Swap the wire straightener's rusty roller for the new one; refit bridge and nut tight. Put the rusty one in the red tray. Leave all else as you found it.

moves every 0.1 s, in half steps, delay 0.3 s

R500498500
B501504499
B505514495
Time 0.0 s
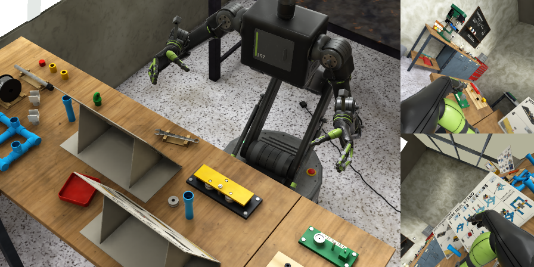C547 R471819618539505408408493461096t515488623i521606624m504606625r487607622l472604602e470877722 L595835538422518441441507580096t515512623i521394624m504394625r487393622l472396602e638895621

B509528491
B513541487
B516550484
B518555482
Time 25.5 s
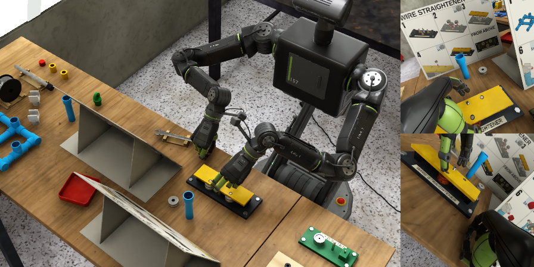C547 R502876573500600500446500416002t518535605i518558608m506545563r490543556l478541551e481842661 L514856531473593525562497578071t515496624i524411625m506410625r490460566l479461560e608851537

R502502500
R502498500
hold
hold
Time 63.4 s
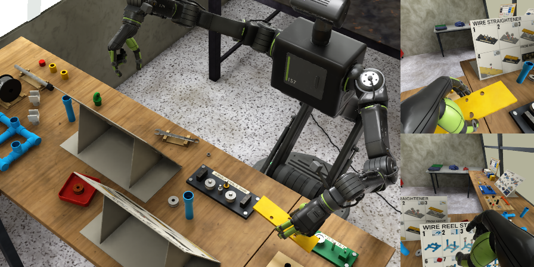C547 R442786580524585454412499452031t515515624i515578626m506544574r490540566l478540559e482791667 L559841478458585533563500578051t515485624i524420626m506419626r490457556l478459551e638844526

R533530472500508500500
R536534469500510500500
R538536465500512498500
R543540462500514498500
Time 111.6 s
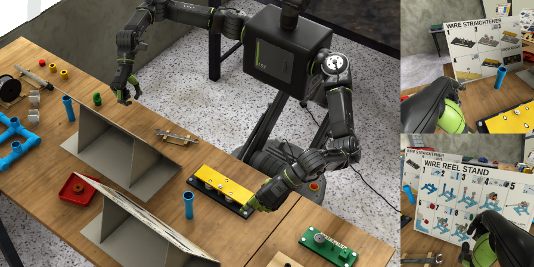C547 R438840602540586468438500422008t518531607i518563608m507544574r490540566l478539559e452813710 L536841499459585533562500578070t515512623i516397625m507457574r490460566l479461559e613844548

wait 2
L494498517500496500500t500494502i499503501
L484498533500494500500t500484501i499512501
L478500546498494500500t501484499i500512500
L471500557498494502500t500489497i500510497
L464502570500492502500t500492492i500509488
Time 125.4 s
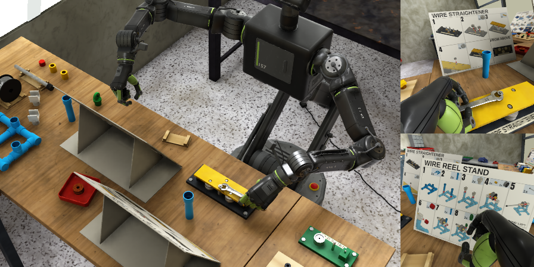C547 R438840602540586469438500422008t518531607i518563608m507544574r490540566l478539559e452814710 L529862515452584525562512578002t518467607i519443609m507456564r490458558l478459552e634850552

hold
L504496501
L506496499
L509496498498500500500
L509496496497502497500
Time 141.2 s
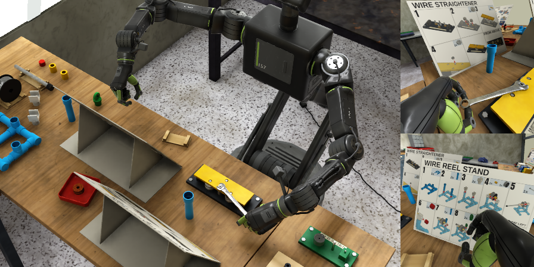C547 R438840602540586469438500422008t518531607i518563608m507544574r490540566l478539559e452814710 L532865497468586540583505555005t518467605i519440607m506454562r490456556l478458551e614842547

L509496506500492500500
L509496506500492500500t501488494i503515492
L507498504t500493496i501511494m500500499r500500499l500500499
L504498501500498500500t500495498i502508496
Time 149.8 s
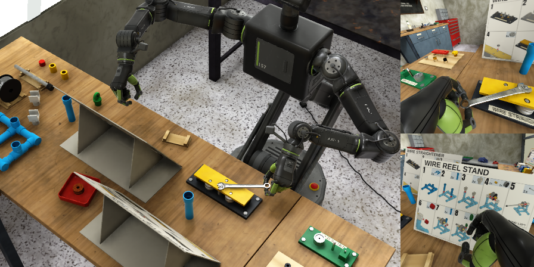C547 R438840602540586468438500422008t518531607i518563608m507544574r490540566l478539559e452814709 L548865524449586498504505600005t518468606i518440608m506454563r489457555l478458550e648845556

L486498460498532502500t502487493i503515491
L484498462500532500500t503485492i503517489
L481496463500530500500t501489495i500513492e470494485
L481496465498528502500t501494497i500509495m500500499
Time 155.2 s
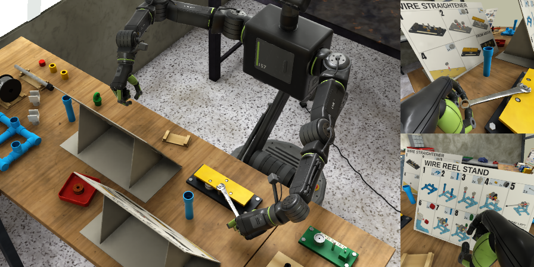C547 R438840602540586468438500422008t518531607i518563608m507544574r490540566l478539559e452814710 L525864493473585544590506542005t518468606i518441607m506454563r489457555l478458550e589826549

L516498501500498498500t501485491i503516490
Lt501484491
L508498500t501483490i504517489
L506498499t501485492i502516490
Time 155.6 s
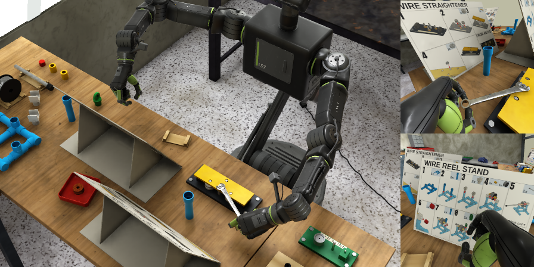C547 R438840603540586468438500422008t518531607i518563608m507544574r490540566l478539559e452813710 L527864494474586544590506543005t519467606i519440607m506454563r489457555l478458550e596831547

L508498500t501483490i503518489
L509498498t501487493i503514492m500500499
L509498498t500492496i502510495
Lt500495497i502508496
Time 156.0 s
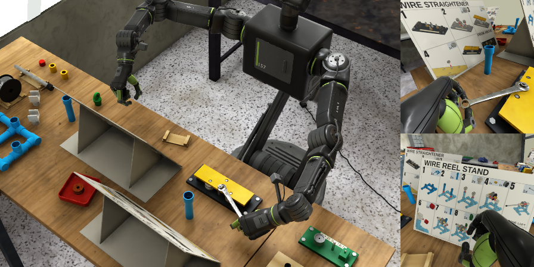C547 R438840602540586468438500422008t518531607i518563608m507544574r490540566l478539559e452813710 L528864493474586544590505544005t518467606i518440607m506454563r489457555l478458550e595830547

hold
hold
hold
hold
L503496505
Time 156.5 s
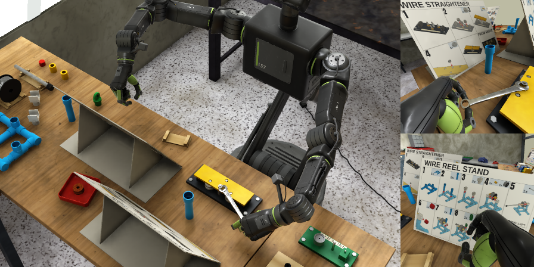C547 R438840602540586468438500422008t518531607i518563608m507544574r490540566l478539559e452813710 L529864492474586544590505544005t518467606i519439608m506454562r489457555l478458550e594829548

hold
hold
hold
L508498502500498500500
L512498503500496500500
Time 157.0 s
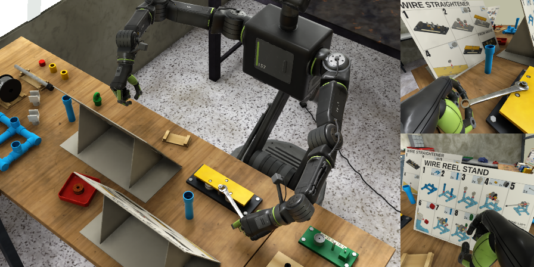C547 R438840602540586468438500422008t518531607i518563608m507544574r490540566l478539559e452813710 L529864492474586544590505544005t518468606i519439608m506454562r489457555l478458550e595829547

L516498501500494500500
L518498500500492500500
L522496501500488500500
L525496506500486502500
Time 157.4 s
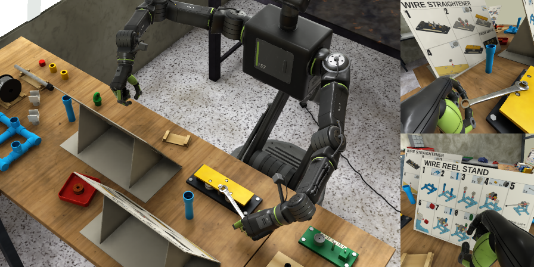C547 R438840602540586468438500422008t518531607i518563608m507544574r490540566l478539559e452813710 L531864492473586543589505546005t518468606i519439608m506454562r489457555l478458550e600833547

L527496508500486502500
L528496510502484500500
L528494514502482500500e563514504
L525496518500482500500
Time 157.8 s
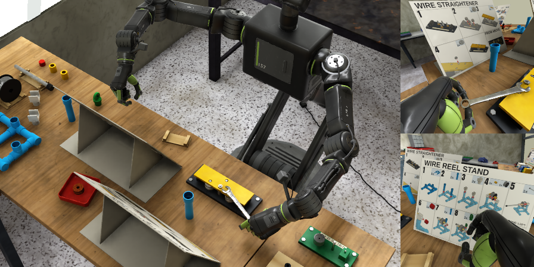C547 R438840602540586468438500422008t518531607i518563608m507544574r490540566l478539559e452813710 L535864493469586540584505555005t518467606i519439608m506454562r489457555l478458550e612839547

L524496520500482500500m500500501
L524496520500482500500t500492496i501511494
L526496522500480500500t500490495i501513493
L527496528500476502500t500488493i502514491
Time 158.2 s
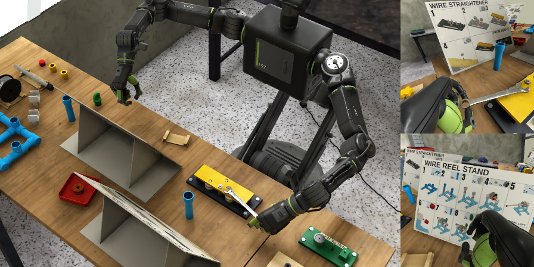C547 R438840602540586468438500422008t518531607i518563608m507544574r490540566l478539559e452813710 L541864497463586535574505567005t518467606i519439608m506454562r489457555l478458550e626842548

L529496535500472502500t501490495i503513493
L530496541502468500500t501488494i503514492
L527496545502468500500t501487493i503516491
L525498546500468500500t502485491i502517489
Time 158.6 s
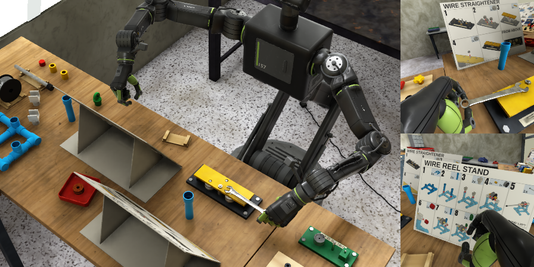C547 R438840602540586469438500422008t518531607i518563608m507544574r490540566l478539559e452813710 L547863503456586526559505581005t518467606i519440607m506454563r489457555l478458550e641843552

L522498548502468500500t503484491i502518489
L520498549502468500500
L516498551502468498500
L511498552502466498500
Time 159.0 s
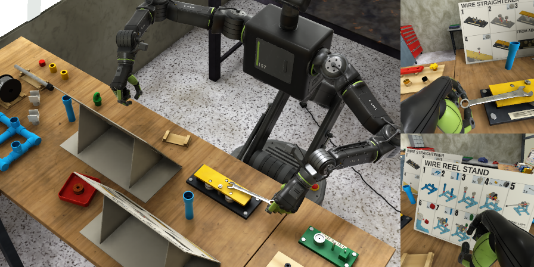C547 R438840602540586468438500422008t518531607i518563608m507544574r490540566l478539559e452813710 L551863512452586516540505591005t518467605i518440607m506454563r489457555l478458550e653840557

L508498549500468500500
L505498544500472500500
L501500535502478500500
L497500524500486500500
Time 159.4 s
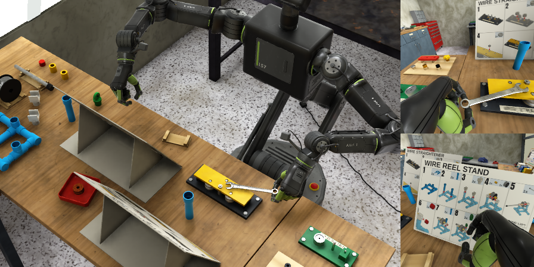C547 R438840602540586469438500422008t518531607i518563608m507544574r490540566l478539559e452813710 L554863522449586504516505599005t518467606i518440607m506454563r489457555l478458550e657839559

L497500512500494500500t501486492i504516490
Lt500490495i502513493m500500499
L502498502500500498500t500495497i502508496
hold
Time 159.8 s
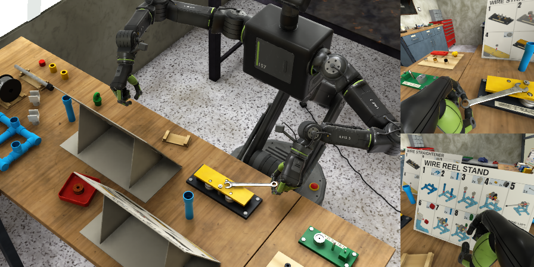C547 R438840602540586469438500422008t518531607i518563608m507544574r490540566l478539559e452813709 L553864527449586498504505600005t518467606i518440607m506454563r489457555l478458550e654841558

L502498502500500500500
L502498500
hold
L500498502500498500500
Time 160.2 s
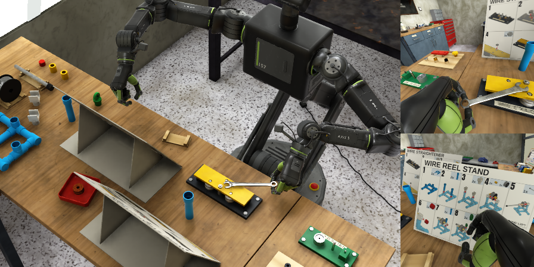C547 R438840602540586469438500422008t518531607i518563608m507544574r490540566l478539559e452813710 L553864527449586498504505600005t518467606i519439608m506454562r489457555l478458550e654841558

L499500506500496500500
L498502508500496500500
L496502507500496500500
L497500505500494500500
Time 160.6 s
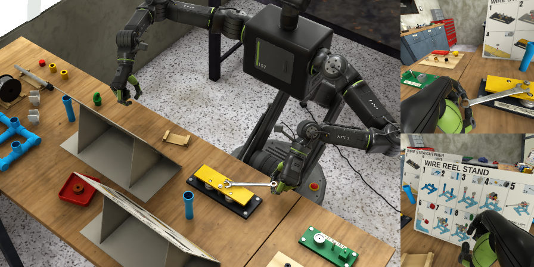C547 R438840602540586469438500422008t518531607i518563608m507544574r490540566l478539559e452813710 L553864527449586497503505600005t518467606i519439608m506454562r489457555l478458550e653842557

L497500503
L497500503e495498497
L496500501e493498496
L494498499e493500496
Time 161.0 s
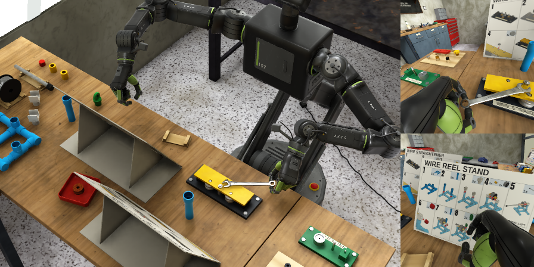C547 R438840602540586469438500422008t518531607i518563608m507544574r490540566l478539559e452813710 L552865528449586496499505600005t518467606i519439608m506454562r489457555l478458550e651843557

L494498499
L494496501t500494497i501510495m500500501
L491498502500500500500t501492496i502512493
L489498502t501490495i502514492
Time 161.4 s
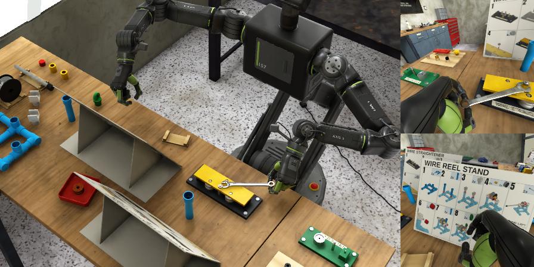C547 R438840602540586469438500422008t518531607i518563608m507544574r490540566l478539559e452813709 L551865527449586495499505600005t517467605i519439608m506454562r489457555l478458550e650843556

L500498502t502488494i502516491
L501496504t503487494i503516491
hold
hold
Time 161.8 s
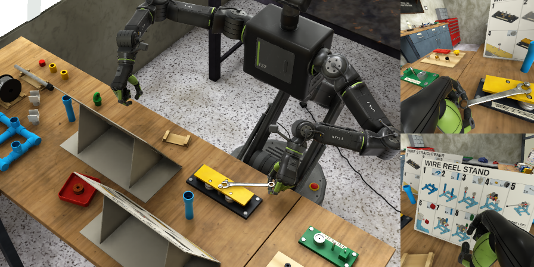C547 R438840602540586469438500422008t518531607i518563608m507544574r490540566l478539559e452813709 L551865527449586495499505600005t516467605i519440607m506454563r489457555l478458550e650843556

Lt502487493
hold
L503498503t502489494i503514493m500500499
L505498503t501494497i502510496
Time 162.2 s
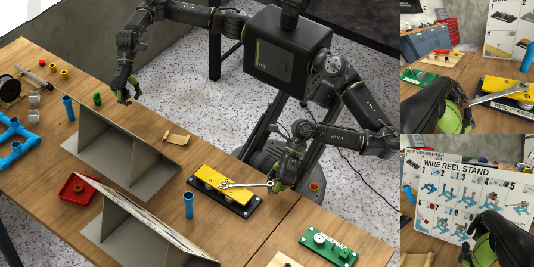C547 R438840602540586469438500422008t518531607i518563608m507544574r490540566l478539559e452813710 L550865528449586496499505600005t517467606i518440607m506454563r489457555l478458550e649843556

L508498502t501495497i502509496
Li500509495
L506500501500502500500
L502500500
L498498500
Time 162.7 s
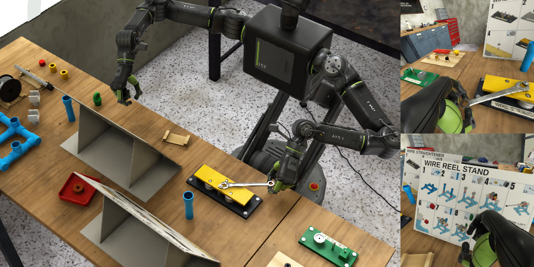C547 R438840602540586469438500422008t518531607i518563608m507544574r490540566l478539559e452813710 L551865528449586495499505600005t518467606i519439608m506454562r489457555l478458550e650843556

L494496499
L494498499
L496498499
L496498501
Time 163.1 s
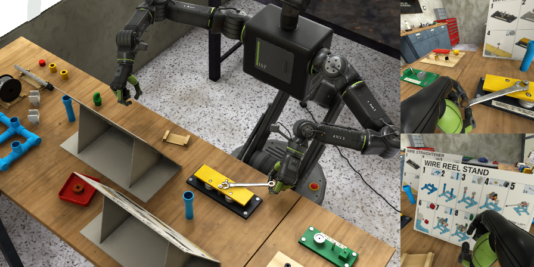C547 R438840602540586468438500422008t518531607i518563608m507544574r490540566l478539559e452813710 L551865528449586496500505600005t518467606i519439608m506454562r489457555l478458550e650843556

L496498501
L494498499
L494498499
L496498501
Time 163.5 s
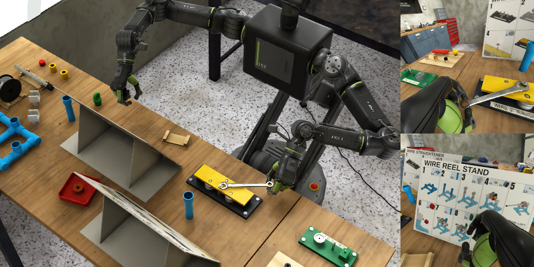C547 R438840602540586469438500422008t518531607i518563608m507544574r490540566l478539559e452813710 L550865527449586496500505600005t518467606i519439608m506454562r489457555l478458550e649844555

L496496501
L496496499
L498498500
hold
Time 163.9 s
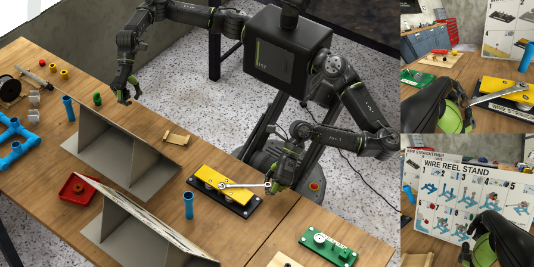C547 R438840602540586469438500422008t518531607i518563608m507544574r490540566l478539559e452813710 L548865527449586496500505600005t518467606i519439608m506454562r489457555l478458550e647844555

hold
L501498494500506500500
L501498486500512500500
L499498477500516502500
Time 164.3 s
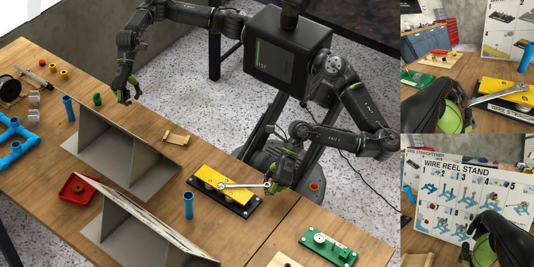C547 R438840602540586469438500422008t518531607i518563608m507544574r490540566l478539559e452813710 L548865527449586496500505600005t518467606i519439608m506454562r489457555l478458550e647844555

L498498471500522502500
L495496466500526500500
L493496459498528500500t500492496i501510495m500500501
L491496455498530502500t501490495i502512494
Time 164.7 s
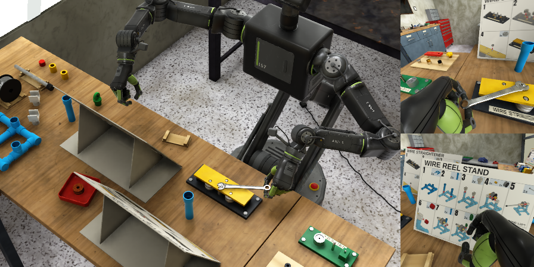C547 R438840603540586468438500422008t518531607i518563608m507544574r490540566l478539559e452813710 L547865522449586504515504599006t518468606i519440607m506454562r489457555l478458550e649843556

L488498454500530502500t501488493i503514492
L485498456500530500500t501485492i503515491
L483496457500530500500t501483490i503516490
L480496461500528502500t501482490
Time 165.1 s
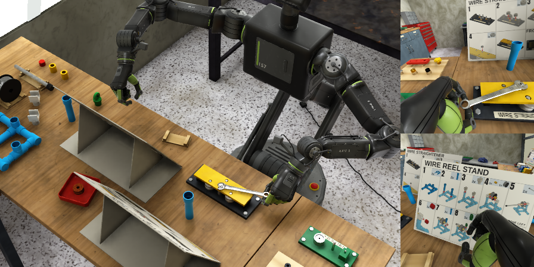C547 R438840603540586468438500422008t518531607i518563608m507544574r490540566l478539559e452813710 L546865515451586514534505594005t518468606i518441607m506454563r489457555l478458550e649842555

L481496465498526502500i503517489
L482496469498524502500
L481496473500520500500
L484498478500516500500
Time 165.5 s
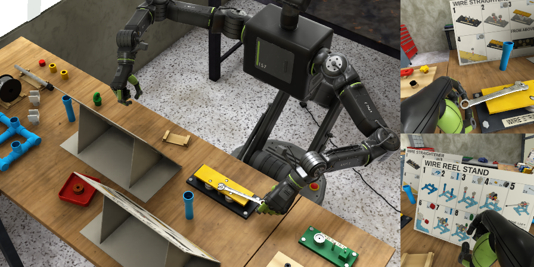C547 R438840602540586468438500422008t518531607i518563608m507544574r490540566l478539559e452813709 L542865507455586525556505583005t518468606i519441607m506454563r489457555l478458550e642843552

L487496483500512500500
L492496490500506500500
hold
hold
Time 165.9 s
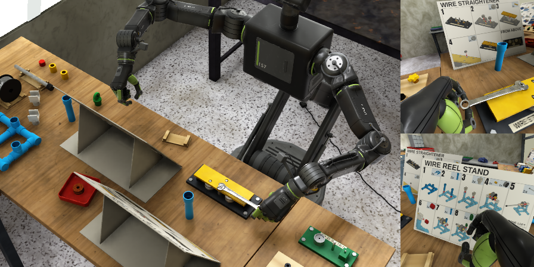C547 R438840602540586468438500422008t518531607i518563608m507544574r490540566l478539559e452813709 L539865504459586530565504576005t518468607i518441607m506454563r489457555l478458550e635844550

hold
L495498493500504500500
L492498490500508500500
L488496487500508500500t501482489i503516490
L488496487500508500500
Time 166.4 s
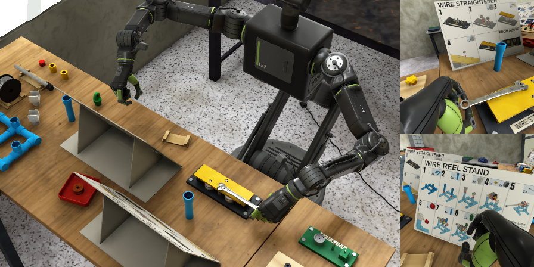C547 R438840603540586468438500422008t518531607i518563608m507544574r490540566l478539559e452813709 L539865504459586531567505574005t518468607i518441607m506454563r489457555l478458550e634844550

L488496489500508502500
L488498489500508500500
L488496489500508500500
L488496491498510500500
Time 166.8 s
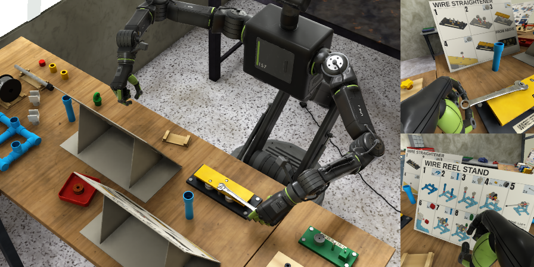C547 R438840602540586468438500422008t518531607i518563608m507544574r490540566l478539559e452813709 L537865502461586533570505571005t518468606i520441607m506454563r489457555l478458550e630844549

L486496491498510500500
L486496491500508500500
L486496491500508500500
L486496491500508500500
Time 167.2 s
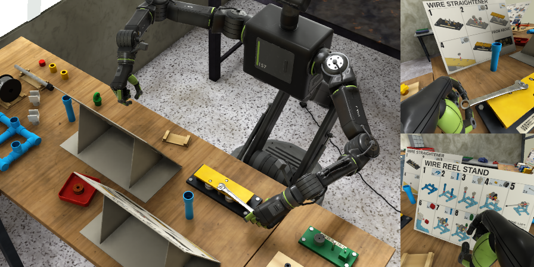C547 R438840602540586468438500422008t518531607i518563608m507544574r490540566l478539559e452813709 L536865500463586535575505566005t519468606i520441607m506454563r489457555l478458550e625843548

L486496491500510500500
L486496491500510500500
L486496491500508500500
L485498493500508500500
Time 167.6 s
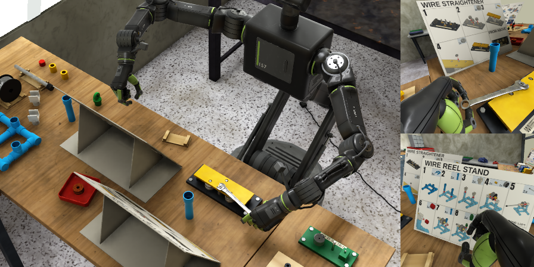C547 R438840602540586468438500422008t518531607i518563608m507544574r490540566l478539559e452813709 L534865498466586538580505560005t519468607i520441607m506454563r489457555l478458550e620842547

L485496493500510502500
L485496493500510500500
L483496492500508500500
L483496494500508500500
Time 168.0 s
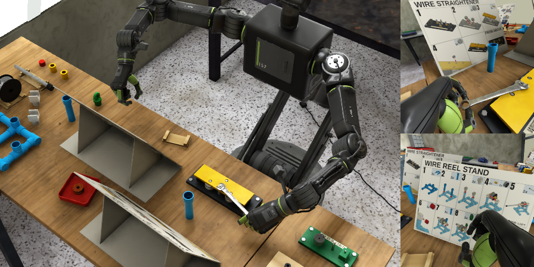C547 R438840602540586468438500422008t518531607i518563608m507544574r490540566l478539559e452813709 L532865497468586540583505556005t519468607i520441607m506454563r489457555l478458550e615841547

L483496494500510500500
L483496494500510500500
L483496494500508500500
L482496496498508500500
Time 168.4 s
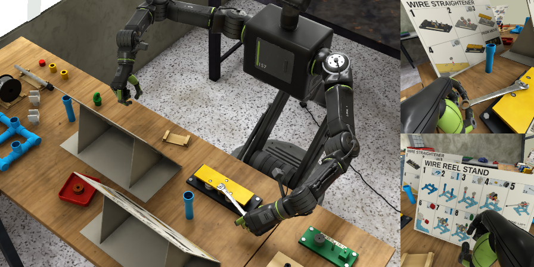C547 R438840602540586468438500422008t518531607i518563608m507544574r490540566l478539559e452813709 L530865496470586542586505550005t519468607i520441607m506454563r489457555l478458550e608838547

L482496496498510500500
L484496497500510500500t501481488i502516491
hold
hold
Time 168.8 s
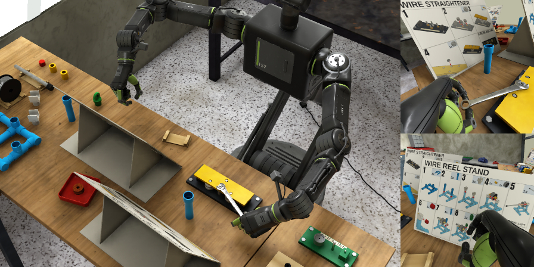C547 R438840602540586468438500422008t518531607i518563608m507544574r490540566l478539559e452813709 L528865494473586543590505544005t519468607i520441607m506454563r489457555l478458550e600834547

hold
L502496500500494500500
L509496504500488500500
L517496508502484500500
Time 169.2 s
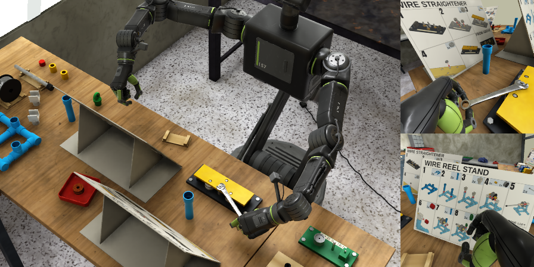C547 R438840602540586468438500422008t518531607i518563608m507544574r490540566l478539559e452813709 L528865494474586544590505543005t519468607i518442608m506454563r489457555l478458550e596831547

L521494509502484500500
L517494506
hold
L506498499t501484489i504518488
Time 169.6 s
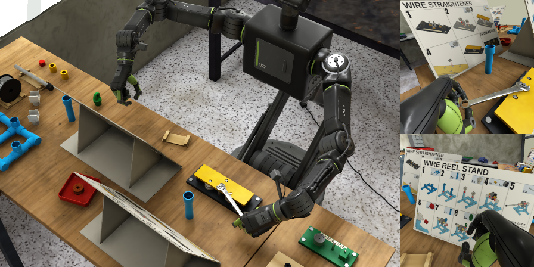C547 R438840602540586469438500422008t518531607i518563608m507544574r490540566l478539559e452813710 L530865496469586541585506552004t518467606i518440608m506454563r489457555l478458550e609839547

L507498495t501485491i504517490
L509498496t501485490i504517489
L509496496t501484489i504518488
hold
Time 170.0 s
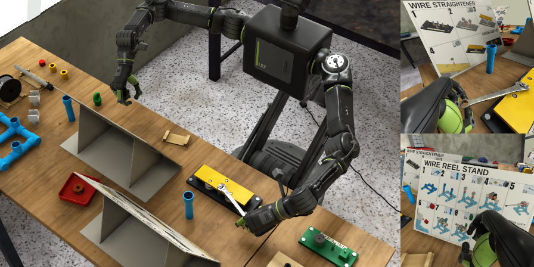C547 R438840602540586468438500422008t518531607i518563608m507544574r490540566l478539559e452813710 L531865495469586541585505553004t518467606i518440608m506454563r489457555l478458550e610839547

Lt501484490
Lt500488493i503515491m500500499
hold
L504498501t500492495i502511494
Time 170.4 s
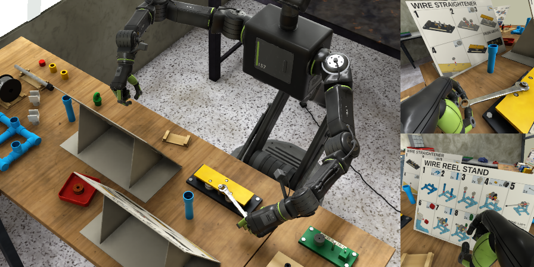C547 R438840602540586468438500422008t518531607i518563608m507544574r490540566l478539559e452813710 L532864494469586541585505553004t518466605i518440608m506454563r489457555l478458550e610839547

L508498502500498502500t499493495i500511494
L512498503500496502500t500491494i500513493e519500498
L516496501500494500500t500489493i502515491
L518496500500492500500t500490494i503514492
